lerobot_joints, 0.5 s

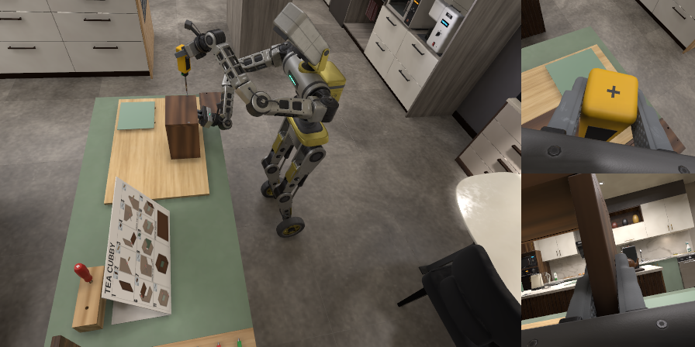R joints 67 19 -119 78 -47 -99 -51, 584 -119 1015, 87 -11 47, -12 -99 -1, 16. L joints 96 -2 -51 62 -116 73 11, 585 -126 1317, 55 -61 -57, -75 -67 0, 42. Torso joints 467. Base. Camera 709 1097 2019, -27 -58 -77, -95 30 11
{"right_j1.pos": 67.2, "right_j2.pos": 18.7, "right_j3.pos": -118.7, "right_j4.pos": 77.9, "right_j5.pos": -47.0, "right_j6.pos": -98.8, "right_j7.pos": -50.6, "right_grip.pos": 14, "left_j1.pos": 96.4, "left_j2.pos": -1.9, "left_j3.pos": -51.0, "left_j4.pos": 62.3, "left_j5.pos": -115.5, "left_j6.pos": 73.1, "left_j7.pos": 11.1, "left_grip.pos": 38, "t1.pos": 467.0, "forward.pos": 0.0, "left.pos": 0.0, "turn_left.pos": 0.0}

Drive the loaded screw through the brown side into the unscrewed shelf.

{"right_j1.pos": 66.9, "right_j2.pos": 18.5, "right_j3.pos": -118.2, "right_j4.pos": 77.6, "right_j5.pos": -47.1, "right_j6.pos": -99.2, "right_j7.pos": -49.7, "right_grip.pos": 1, "left_j1.pos": 95.0, "left_j2.pos": -1.2, "left_j3.pos": -51.6, "left_j4.pos": 64.2, "left_j5.pos": -116.2, "left_j6.pos": 72.5, "left_j7.pos": 12.0, "left_grip.pos": 29, "t1.pos": 467.2, "forward.pos": 0.1, "left.pos": 0.0, "turn_left.pos": 0.0}
